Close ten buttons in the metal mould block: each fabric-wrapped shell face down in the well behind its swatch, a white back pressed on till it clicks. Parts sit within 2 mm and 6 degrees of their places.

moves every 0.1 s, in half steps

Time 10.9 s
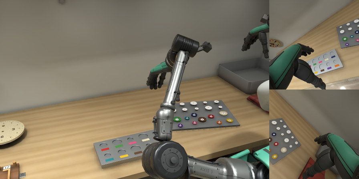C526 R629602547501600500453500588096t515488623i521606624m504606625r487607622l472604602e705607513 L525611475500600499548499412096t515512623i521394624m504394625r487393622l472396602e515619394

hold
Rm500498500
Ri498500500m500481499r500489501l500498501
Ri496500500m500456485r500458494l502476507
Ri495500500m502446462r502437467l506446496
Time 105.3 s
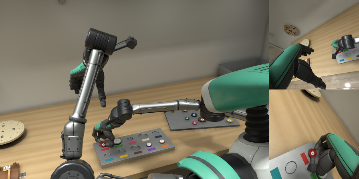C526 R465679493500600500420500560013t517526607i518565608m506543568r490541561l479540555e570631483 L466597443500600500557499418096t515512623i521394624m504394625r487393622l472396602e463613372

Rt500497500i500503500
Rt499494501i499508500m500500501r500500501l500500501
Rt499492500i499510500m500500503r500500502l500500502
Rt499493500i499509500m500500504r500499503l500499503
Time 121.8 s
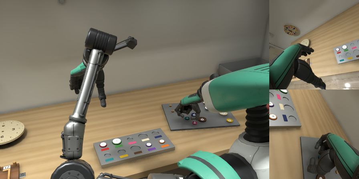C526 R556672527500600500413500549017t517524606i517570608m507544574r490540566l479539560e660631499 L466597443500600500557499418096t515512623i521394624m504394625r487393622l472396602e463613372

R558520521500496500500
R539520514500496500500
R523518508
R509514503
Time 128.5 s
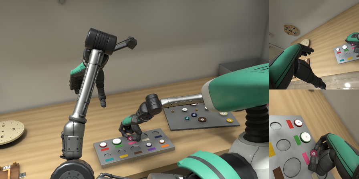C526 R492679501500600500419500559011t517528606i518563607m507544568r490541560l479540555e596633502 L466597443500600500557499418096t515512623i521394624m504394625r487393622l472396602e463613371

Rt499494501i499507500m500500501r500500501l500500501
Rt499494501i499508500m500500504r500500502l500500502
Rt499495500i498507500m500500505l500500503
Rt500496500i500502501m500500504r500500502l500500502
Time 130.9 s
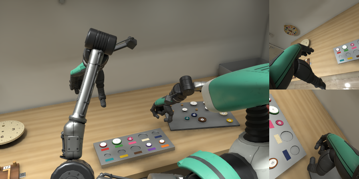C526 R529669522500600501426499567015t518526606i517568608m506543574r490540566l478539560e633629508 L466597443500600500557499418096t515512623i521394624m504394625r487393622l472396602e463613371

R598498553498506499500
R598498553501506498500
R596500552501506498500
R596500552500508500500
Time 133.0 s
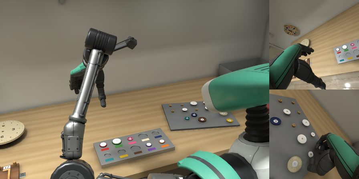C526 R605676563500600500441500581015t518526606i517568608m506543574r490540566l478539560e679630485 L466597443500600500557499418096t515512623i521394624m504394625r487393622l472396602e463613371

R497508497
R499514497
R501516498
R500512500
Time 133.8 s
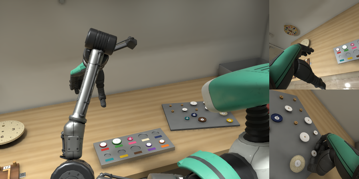C526 R604680562501600500441500581015t518526606i517568608m506543574r490540566l478539560e679630485 L466597443500600500557499418096t515512623i521394624m504394625r487393622l472396602e463613371

Rt500503500i501497500
Rt500505500i501495500
hold
Ri500495500
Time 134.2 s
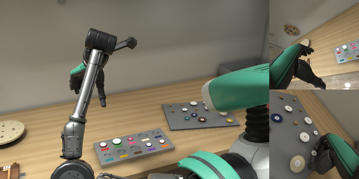C526 R604680562500600500441500581009t518530606i518564608m506543574r490540566l478539560e679630485 L466597443500600500557499418096t515512623i521394624m504394625r487393622l472396602e463613371

Rt500502500i500495500
Ri500495500
Rt500499499i500499499m500500499r500500499
Rt500501499i500498498m500500497r500500497l501500498
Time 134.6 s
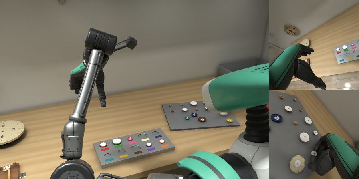C526 R604680562500600500441500581007t518530606i518561608m506543574r490540566l478539560e679630485 L466597443500600500557499418096t515512623i521394624m504394625r487393622l472396602e463613371

Rm500500497
Rt500504499i500497499m500500497r500500497l501500497
Rt500503499m500500497r500500497
Rm500500497r500500497l500500497
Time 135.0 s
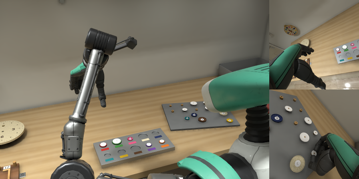C526 R604680562500600500441500581005t518532606i518561608m506543569r490540562l479539556e679630485 L466597443500600500557499418096t515512623i521394624m504394625r487393622l472396602e463613371

Rm500500497
Rr500501498l500501498
R500494500
R500488500
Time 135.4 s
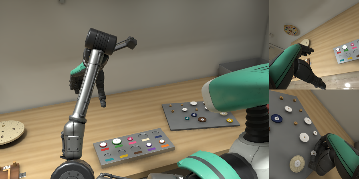C526 R604679562500600500441500581005t518532606i518561608m506543567r490541560l479540554e679630485 L466597443500600500557499418096t515512623i521394624m504394625r487393622l472396602e463613371

R500482500
R499476497t500501499m500501500
R484474490
R466474481500498500500
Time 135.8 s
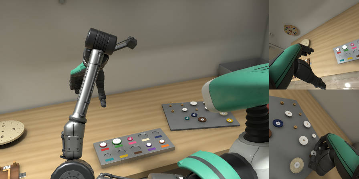C526 R602675561500600500441500581005t518532606i518561608m506544567r491541560l479540554e679630485 L466597443500600500557499418096t515512623i521394624m504394625r487393622l472396602e463613371

R443476471500494500500
R423480459500492500500e478498524
R411484453500494500500e470494530
R405486451500494500500
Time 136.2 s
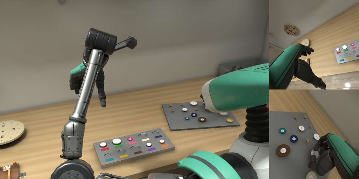C526 R585671552500600500437500578005t518532606i518561608m506544567r491541560l479540554e675630490 L466597443500600500557499418096t515512623i521394624m504394625r487393622l472396602e463613371

R402492447500492500500
R402494447499492502500
R402494447499494502500
R402496447500494500500
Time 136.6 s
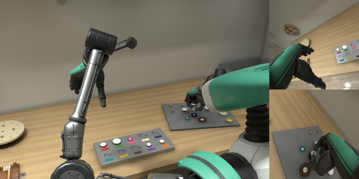C526 R567669542500600500434500575005t518532606i518561608m506544567r491541560l479540554e664630498 L466597443500600499557499418096t515512623i521394624m504394625r487393622l472396602e463613371

R402498447500492500500e429494538
R402498447500492500500
R404496448500494500500
R404498448499494502500
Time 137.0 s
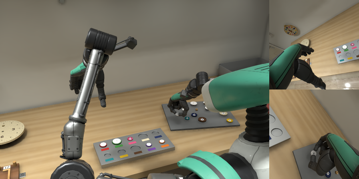C526 R543669529500600500430500571005t518532606i518561608m506544567r491541560l479540554e647629505 L466597443500600499557499418096t515512623i521394624m504394625r487393622l472396602e463613371

R402500447499492502500
R402502447500492500500
R402504447500492500500
R402504447500494500500
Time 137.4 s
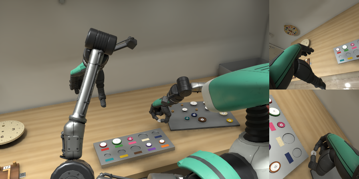C526 R522670518500600500426501567005t518532606i518561608m506544567r491541560l479540554e627630508 L466597443500600499557499418096t515512623i521394624m504394625r487393622l472396602e463613371

R404506448499494502500e403494497
R406506449501494503500i501496499
R412508451501492503500r499501499
R418512455500492500500m500500499
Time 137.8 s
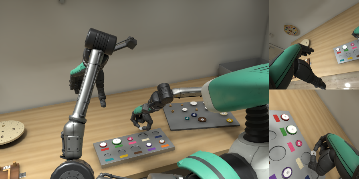C526 R502671507500600500422500563005t518532606i518560608m506544567r490542559l479540554e607629506 L466597443500600499557499418096t515512623i521394624m504394625r487393622l472396602e463613372

R433514463500494500500
R449514471501494503500
R470514483501494503500
R484512492
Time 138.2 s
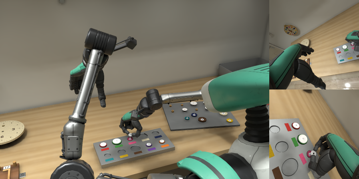C526 R492675502500600500420500560005t518532606i518560608m506544566r490542559l479540554e596630502 L466597443500600500557499418096t515512623i521394624m504394625r487393622l472396602e463613372

R494508498500498500500
hold
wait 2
R502502501
R502506501
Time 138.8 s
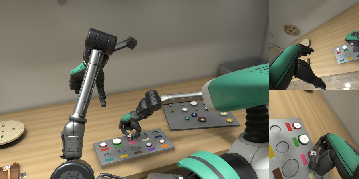C526 R492676501500600500419500559005t518532606i518560608m506544566r490542559l479540554e596631502 L466597443500600500557499418096t515512623i521394624m504394625r487393622l472396602e463613372

R502508501
R500510500
R500510500
R500508500
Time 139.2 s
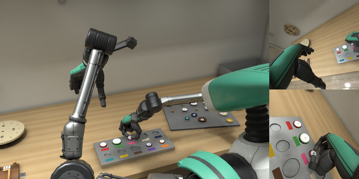C526 R492678502500600500419500559005t518532606i518560608m506544566r490542559l479540554e596632502 L466597443500600500557499418096t515512623i521394624m504394625r487393622l472396602e463613372

hold
hold
hold
Rt500501499i500498499
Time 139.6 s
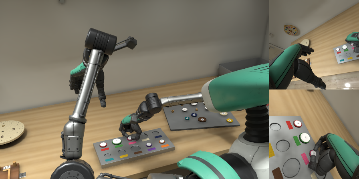C526 R492678502500600500419500559005t518532606i518560608m506544566r490542559l479540554e596632502 L466597443500600500557499418096t515512623i521394624m504394625r487393622l472396602e463613372

Rt500499500i500499500
Ri500501500
Rt500498500i500502500
Rt500498500i500503500
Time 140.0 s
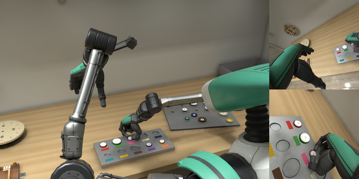C526 R492678502500600500419500559007t518531607i518561608m506544566r490542559l479540554e596632502 L466597443500600500557499418096t515512623i521394624m504394625r487393622l472396602e463613372

Rt500498500i500504500m500500502r500500502l500500502
Ri499503500m500499505r500498503
Rm500500506r500498504
R501498498t500502499i500497499m500500506r500499505l501499504
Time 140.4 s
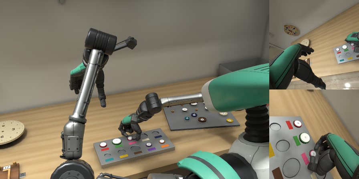C526 R492678502500600500419500559011t518529606i517565608m506544572r490540563l478540556e596632502 L466597443500600500557499418096t515512623i521394624m504394625r487393622l472396602e463613372

R501494498t500505498i501494497m500500502r500500502l501499503
R500492500t500505500i501495500m500500502r500500503l500499503
R500494500t499503501i500496501r500500501l500500501
Rt499502501i500498501
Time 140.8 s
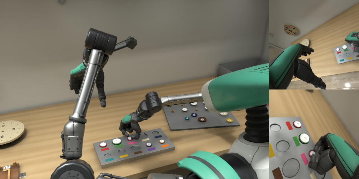C526 R492677502500600500419500559002t517534607i518559608m506544574r490540566l478539559e596631502 L466597443500600500557499418096t515512623i521394624m504394625r487393622l472396602e463613372

hold
R500502500t500500499i500497499
R500508500t501507496i502491495m500500498r500501498l500500498
R501512498t500499500i500499500m500500501r500501500l501500500
R501516498t500500501i499503501m500500501r500500501
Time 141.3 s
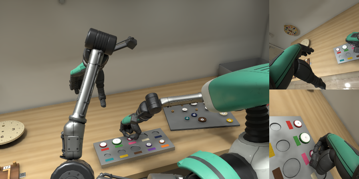C526 R492679502500600500419500559000t518538604i519553605m506544573r490540565l478539558e596632502 L466597443500600500557499418096t515512623i521394624m504394625r487393622l472396602e463613372

R500518500i499506503m500500501l500500501
R502524501t500498503i499506503
R502530501t500497504i499506504
R501534503i498506505
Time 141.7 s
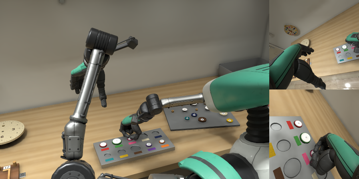C526 R492679501499600501419498559000t517538603i519555605m506543574r490540566l478539559e596633502 L467597442500600500557500418096t515512623i521394624m504394625r487393622l472396602e463613371

R501534503t500495505i498507505
Rt500495506i498507506
Rt500494506i498508506
Rt500493507i498509507
hold
R501528503t501487507i497515507
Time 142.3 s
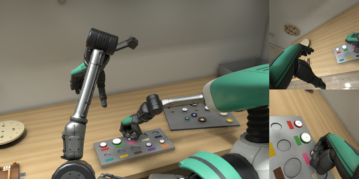C526 R492679501498600501419498559000t517539604i519556605m506543574r490540566l478539559e596633502 L467597442500600500557500418096t515512623i521394624m504394625r487393622l472396602e463613371

R499520502t501485507i497516507
R501512503t501484507i497516507
R502500501t500487506i498508503
R502492501t500484503i498512501
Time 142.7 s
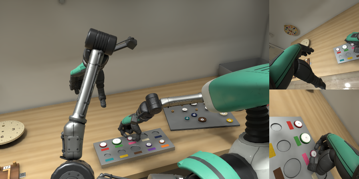C526 R492678501500600500419500559015t518526610i517569611m506543574r490540566l478539559e596632502 L466597443500600500557499418096t515512623i521394624m504394625r487393622l472396602e463613372

R502482501t499490500i498512499
R509472505t499498497i499505498
R523466513t499506496i501494497
R544470525500502500500i501492498
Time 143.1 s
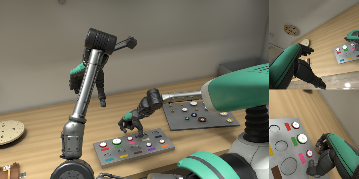C526 R493674502500600500419500559028t517518609i516578610m506543574r490540566l478539559e598630503 L466597443500600500557499418096t515512623i521394624m504394625r487393622l472396602e463613372

R565478537t500504499i501494499
R581484547t500502500i500497499
R590488552500502500500
R593492555
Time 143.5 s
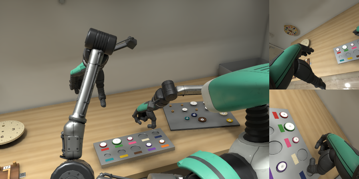C526 R507670511500600500420499560018t517524607i517570608m506543574r490540566l478539559e615629508 L466597443500600500557499418096t515512623i521394624m504394625r487393622l472396602e463613372

R595496554
R595498554498502499500
R595502554
R595506554
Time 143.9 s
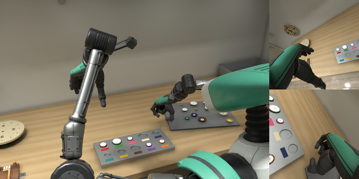C526 R530669524499600500421499561018t517524607i517570608m506543574r490540566l478539559e635630508 L466597443500600500557499418096t515512623i521394624m504394625r487393622l472396602e463613372

R595508554501502498500
R592512553
R583516547500502500500
R570520542500502500500
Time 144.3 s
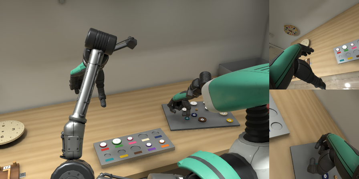C526 R550672535499600500422499562018t517524607i517570608m506543574r490540566l478539559e652631503 L466597443500600500557499418096t515512623i521394624m504394625r487393622l472396602e463613372

R556524533
R539524523
R519520511500502500500
R508514503
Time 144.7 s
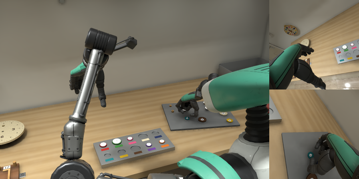C526 R559676541499600500422499563018t517524607i517570608m506543574r490540566l478539559e659633500 L466597443500600500557499418096t515512623i521394624m504394625r487393622l472396602e463613372

R502506501
hold
hold
hold
R500506500
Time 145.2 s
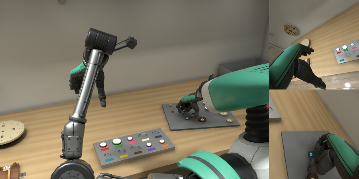C526 R559677541499600500422499563018t517524607i517570608m506543574r490540566l478539559e659633500 L466597443500600500557499418096t515512623i521394624m504394625r487393622l472396602e463613372

R500514500
R500518500
R500518500
R500514500
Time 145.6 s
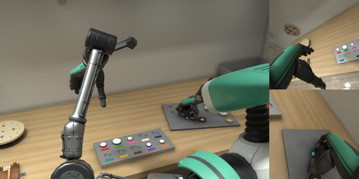C526 R559681541500600500422500563018t517524607i517570608m506543574r490540566l478539559e659634500 L466597443500600500557499418096t515512623i521394624m504394625r487393622l472396602e463613372

R500508500
R500504500
R500504500
Ri500498500m500500499r500500499
Rt500501499i500497499m500500497r500500497l501501498
hold
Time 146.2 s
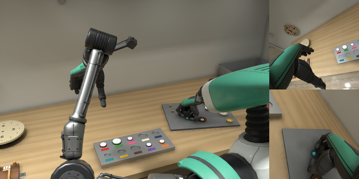C526 R559682541499600500422499563017t517524606i517568607m506544573r490540565l478539559e659634500 L466597443500600500557500418096t515512623i521394624m504394625r487393622l472396602e463613372

Rt500502500i500498500m500500497r500500497l501500497
Ri500498500m500500497r500500497l500500498
Rt500502500m500500497l500500498
Rt501502500i500498500m500500497r500501498l500501498
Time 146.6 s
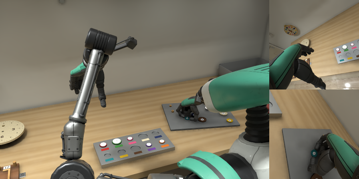C526 R559682541500600500422500563013t516526605i518566607m506544569r490540561l479540555e659634500 L466597443500600500557499418096t515512623i521394624m504394625r487393622l472396602e463613372

Rt501502500
Rt501502500i500498500r500501499
hold
R500500500t500502500i500498500
hold
